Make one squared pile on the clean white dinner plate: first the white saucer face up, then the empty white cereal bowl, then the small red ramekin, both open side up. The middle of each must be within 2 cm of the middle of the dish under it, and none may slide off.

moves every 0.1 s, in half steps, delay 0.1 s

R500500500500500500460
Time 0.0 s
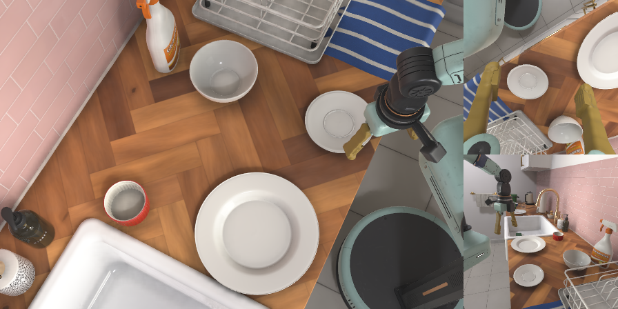C569 R558715342500600500405500470100e606638342

R500500502502488496460
R500500502501470492460
R498502504503446486500
R496504506507424481460
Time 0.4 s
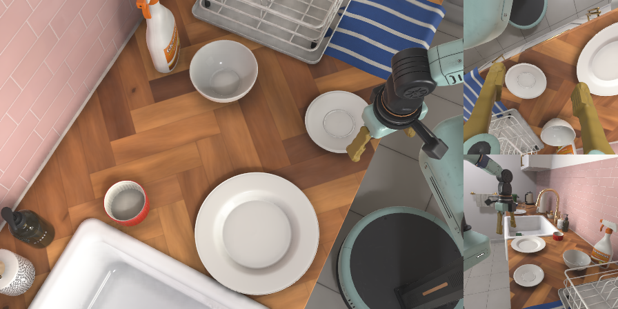C569 R558715342504600501410504456078e604638342

R495504508508410477460
R495502510508406473464
R495502510506404471500
R495502510504404472500
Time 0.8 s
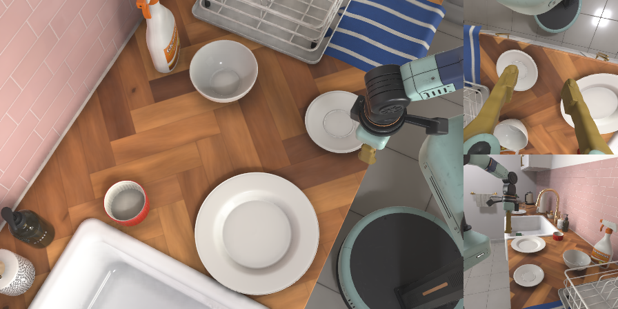C569 R557716344517598514457520412060e596642340

R495502510504404470500
R495502512504406466500
R493502513503408464500
R493502511503408462500
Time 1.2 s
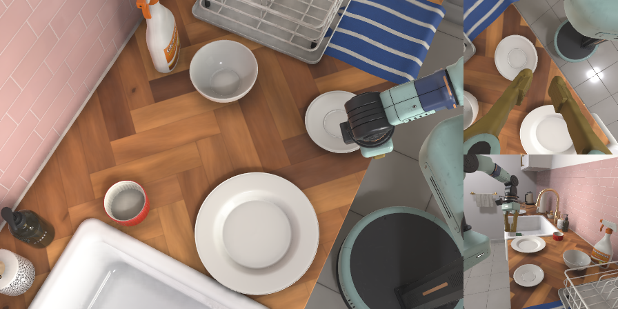C569 R556716346525592531529524407024e590646337

R493502511503410458500
R493502511503412454500
R493502513500414450500
R493502513502416446500
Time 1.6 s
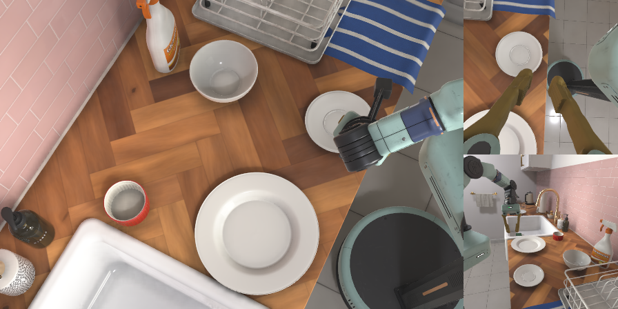C569 R554717348527583550584505446024e585651332

R493500513502420444500
R493500511504422440500
R493500511503424436500
R493502513505426433500
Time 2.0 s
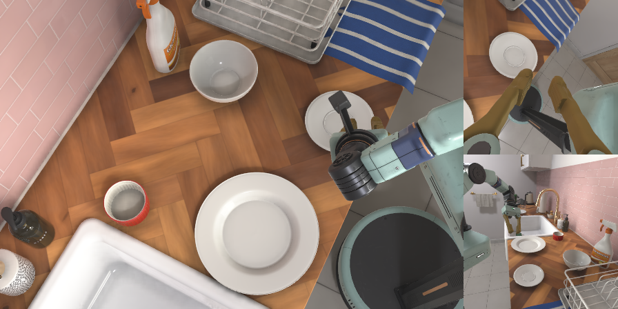C569 R552717351525570567594465500024e582655328

R493502513505430431500
R493500513507432429500
R491500513507434429500
R491500511507436429500
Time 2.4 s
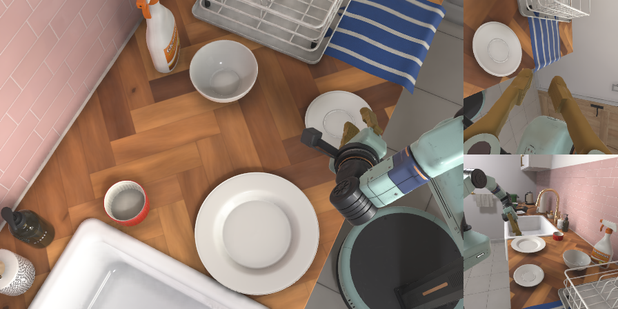C569 R551717354519555581554425538024e580660324

R493502509506446441500
R494506506505460458500
R496508504502478476500
R498504502501492490500
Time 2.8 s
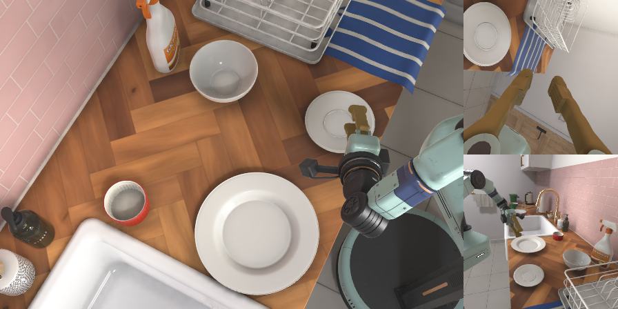C569 R549718355509546589507411545024e581661321

hold
hold
R502500500
R502504500
R502512500e500512500
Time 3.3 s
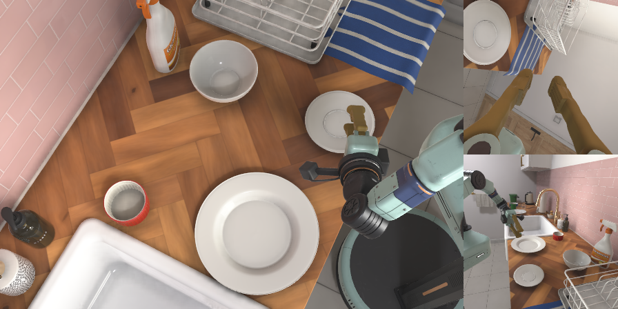C569 R549718355508545589504411545024e581661321

R500524500e500526500
R500536500e500538500
R500548500e498544500
R500552500e498546498
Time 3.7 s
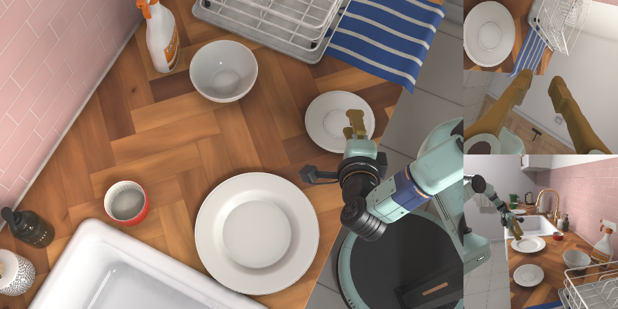C569 R549723355508545589504411545024e581666321

R500546500e498544500
R500542500e500542500
R502540500e500540500
R502538500e502538500
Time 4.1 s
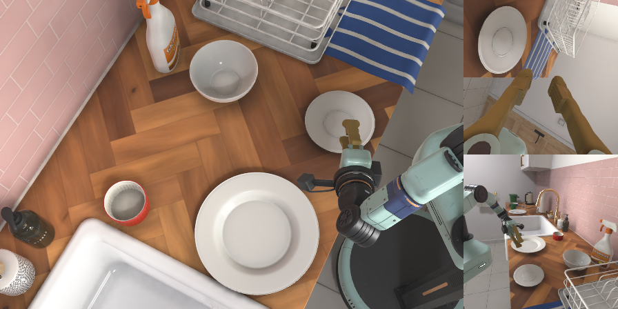C569 R549733355508545589504411545024e580675321

R500540500e502540500
R500542500e500542500
R500542502e500542500
R500540502e500540500
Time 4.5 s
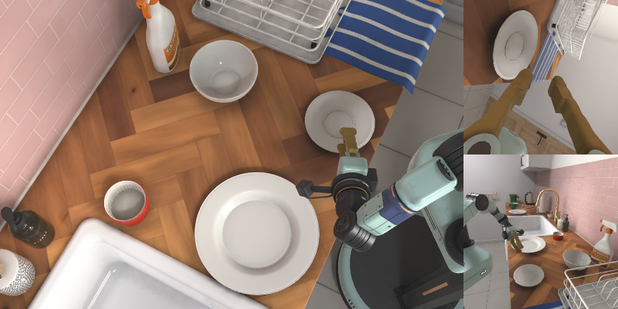C569 R549742355508545589504411545024e580684321

R502538500e502538500
R502538500e502540500
R500542500e500544500
R500544500e500544500
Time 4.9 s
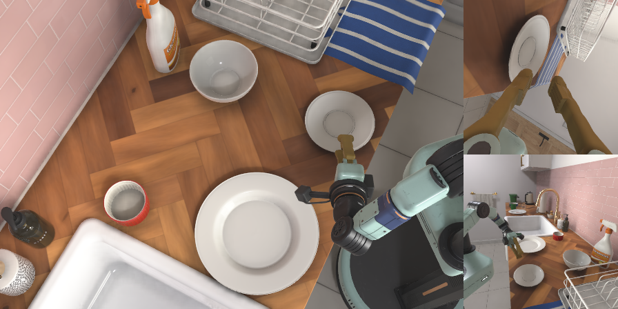C569 R549751355508545589504411545024e580693321

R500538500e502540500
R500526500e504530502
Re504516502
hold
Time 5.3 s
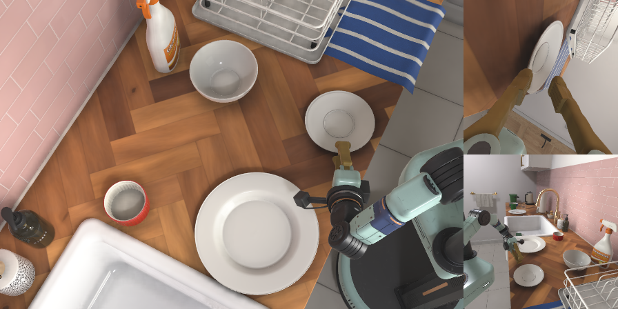C569 R549758355508545589504411545024e580701321

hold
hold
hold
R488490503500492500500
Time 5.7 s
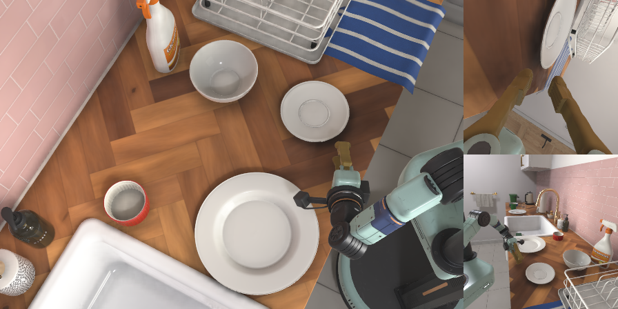C569 R549758355508545589504411545024e581701321

R473478508500486500500
R459482519500478500500
R454496529500476500500
R466514529500482500500
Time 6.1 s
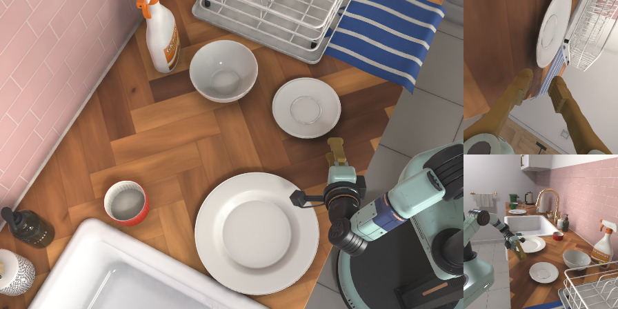C569 R544755357500545589500411545024e581699322

R483524521
R497520512
hold
hold
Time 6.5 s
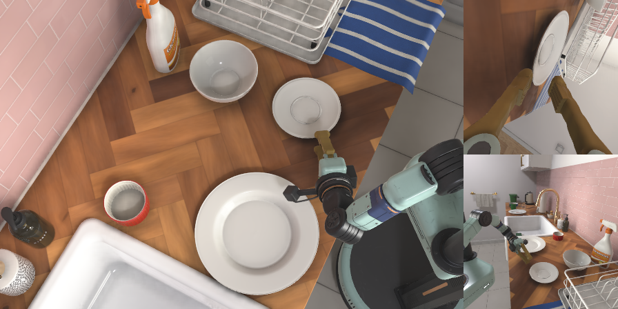C569 R539759362494545589497411545024e580700324

hold
R490498505
R483496511
R481500513
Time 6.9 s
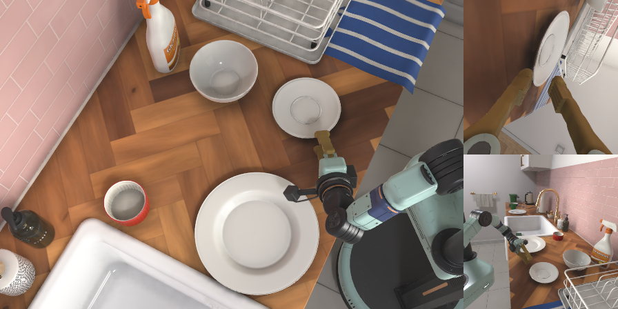C569 R539759362493545589497411545024e580701325

R483504511
R490504507
hold
R500500500
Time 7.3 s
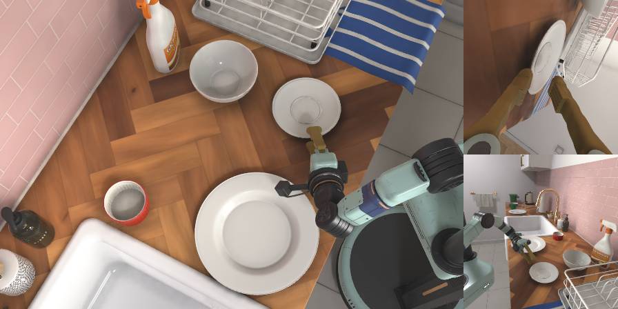C569 R535759365494545589497411545024e578702326

hold
hold
R500502500
R500506502
R500510504
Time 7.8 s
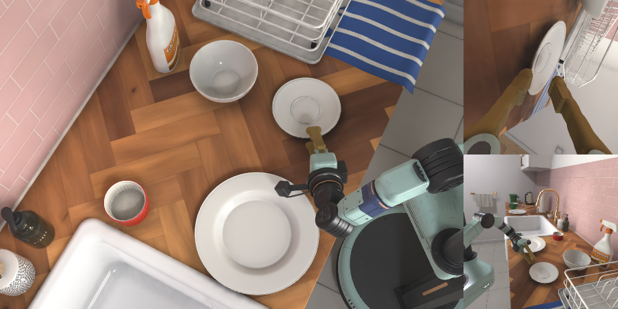C569 R535759364493545589497411545024e578703326

R500512504
R500510502
R500510500
R502510500
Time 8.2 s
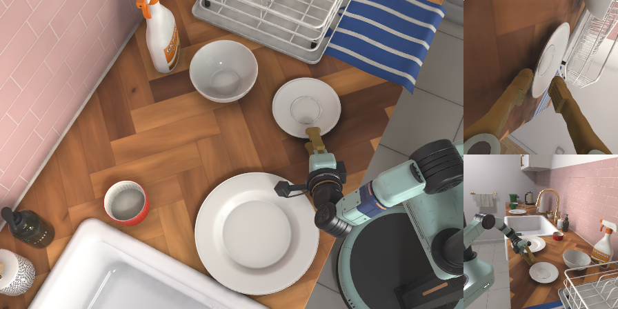C569 R535762365493545589497411545024e577704326

R502510500
R500510500
R500510500
R500510500
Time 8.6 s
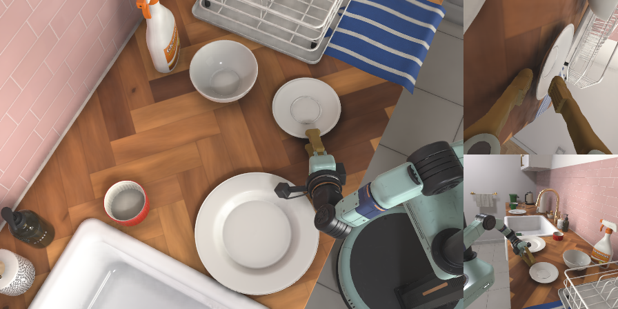C569 R535764365493545589497411545024e576705326

R500500500
hold
hold
hold
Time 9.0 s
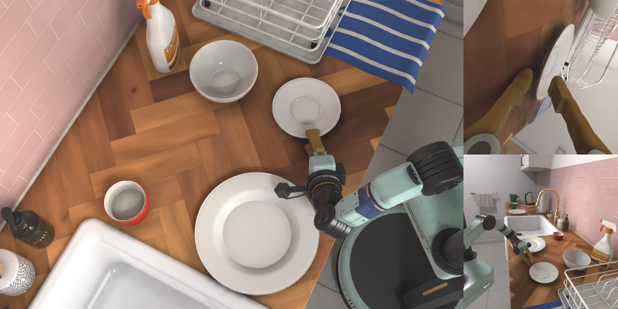C569 R535764365493545589497411545024e576705326

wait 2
R499500518
R498500534
R499500538
R498500532500500500476
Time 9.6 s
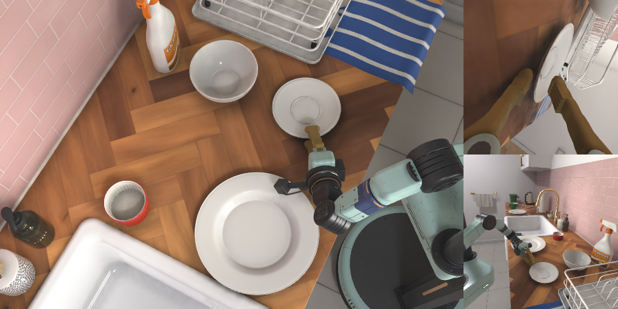C569 R535764368493545589497411545024e576704328

R499500518
hold
R500500502
hold
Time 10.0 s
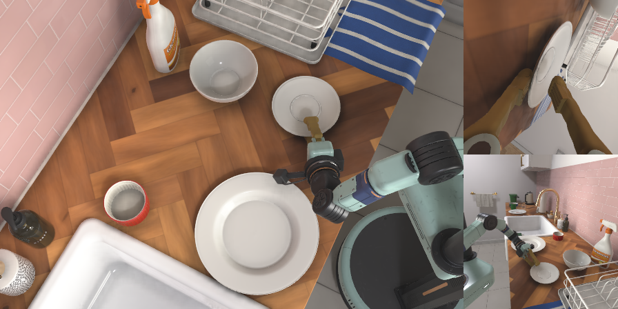C569 R535764372493546589497411545024e576704330

hold
hold
hold
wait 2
R500476500
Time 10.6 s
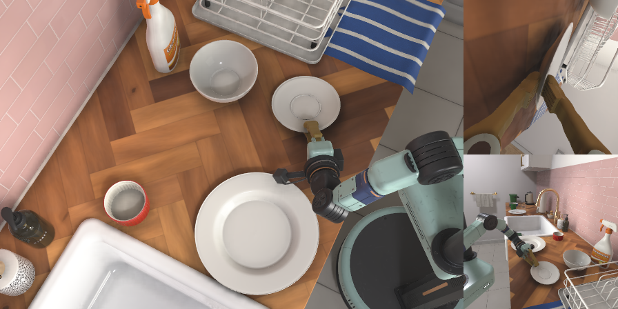C569 R534764373493545589497411545001e576704330

R500452500
R500432500
R500420500500500502500
R490414495491500509500
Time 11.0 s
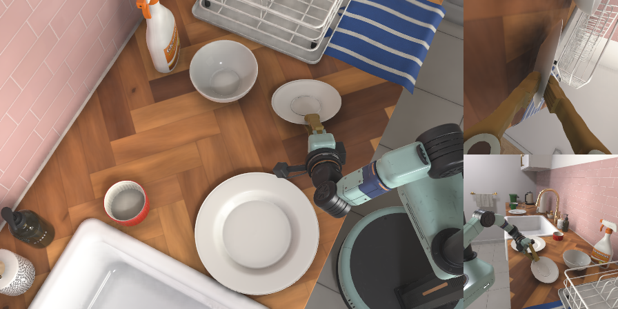C569 R534753373493547588497412546002e579699331

R477416488479502516500
R465434480465504521500
R454454477458502525500
R448466474454502529500
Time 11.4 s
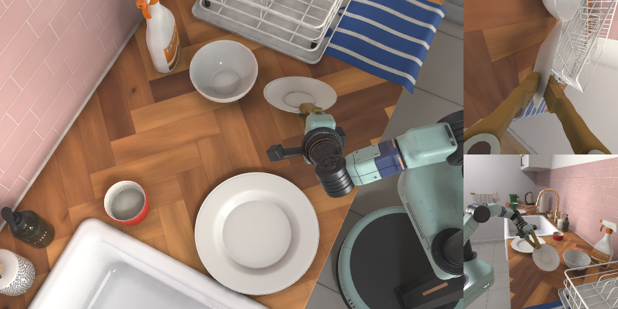C569 R529738369489563577507423563002e584692333

R448472470454502531500
R443476466454502533500
R441480464454502535500
R437486462454504535500
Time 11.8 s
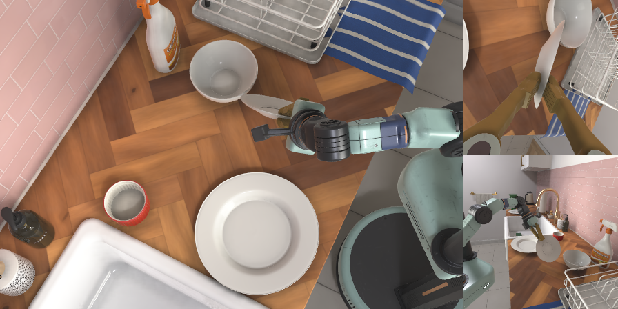C569 R517732363473581552523453585002e583692337

R435490461455504537500
R431494457455504541500
R429496455457504543500
R428498451459506543500
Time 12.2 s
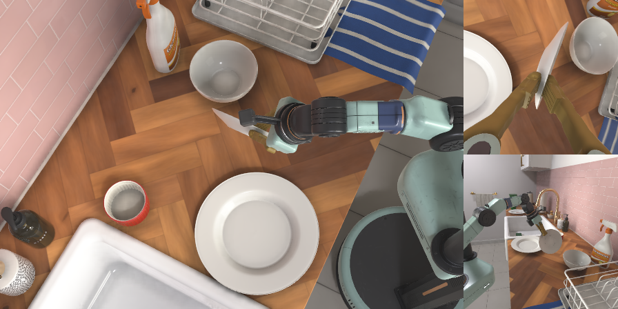C569 R503731354451583526534490594002e581694340

R428500449459506545500
R430500447459506545500
R434498445459504545500
R438494442461504547500
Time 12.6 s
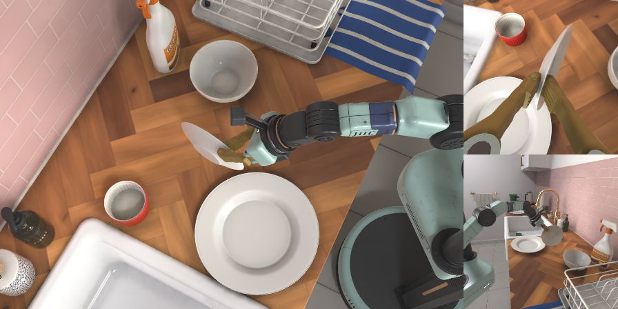C569 R488731344428569507535528589001e582694341

R441492438461504547500
R445490432463502543500
R445488428463500541500
R443486426457504545500
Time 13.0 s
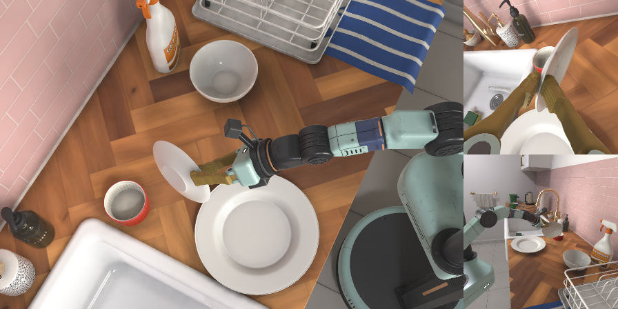C569 R475729331410543493523560577002e580696339

R443488432455510549500
R450502449467510538500
R460520469481504521500
R473522484491500509500
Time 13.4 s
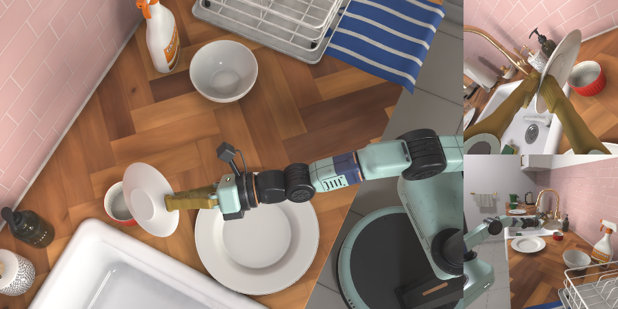C569 R463728320401513491506582557002e572709333

R487518493
R498508496
hold
hold
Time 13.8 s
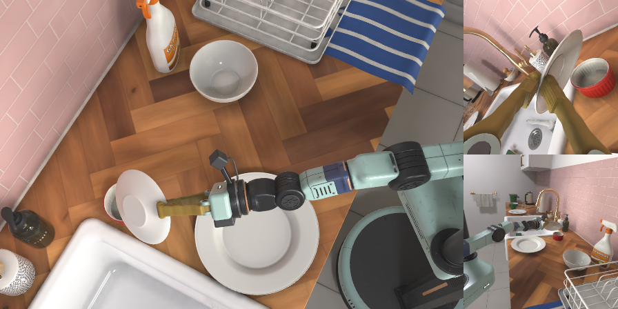C569 R460731318401511491504583555002e569720332

R502500500500500502500
R500500500
hold
hold
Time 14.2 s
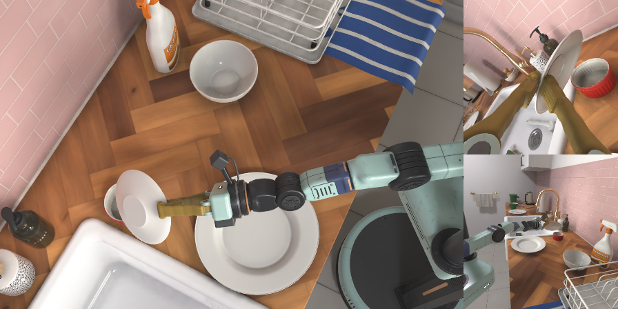C569 R460731318401511491504583555002e569720332

R500518498
R498538500
R496544504
R497542512
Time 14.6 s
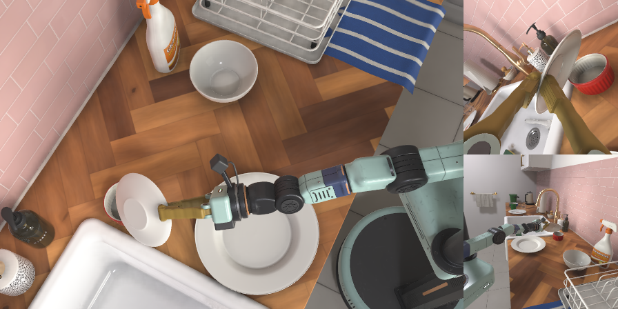C569 R460736318401511491504583555002e569723332

R499540518
R502538522
R502538524
R502536524
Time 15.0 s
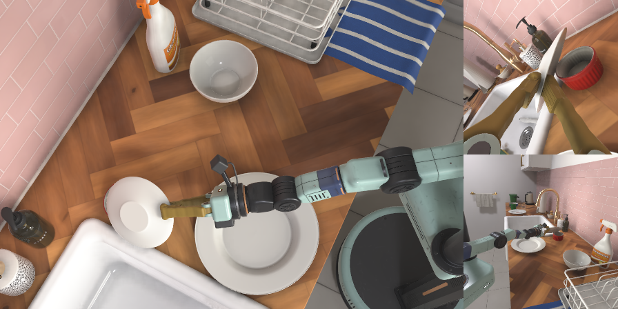C569 R460745322401510491503583555001e568729334

R504524524
R508514522
R508506524502502498500
R508506527502504498500
